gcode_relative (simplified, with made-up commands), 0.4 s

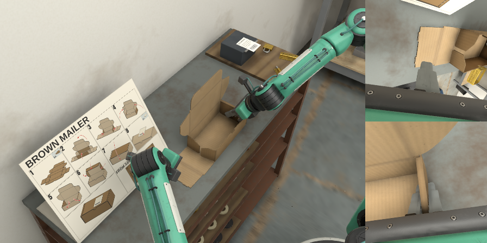R 677 -75 844, 65 5 -76, 8 -100 1, 9. L 626 286 894, 3 -55 -83, 6 -83 56, 0. Base. Camera 157 809 1891, 44 -52 -74, -76 -65 0

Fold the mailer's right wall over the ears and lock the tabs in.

T1 G91 G1 X0.3 Y-0.9 Z0.0 A2.4 B-0.1 C-0.1 S0.3
T2 G91 G1 X1.4 Y4.8 Z-14.0 A-0.4 B-0.2 C0.5 S0.1
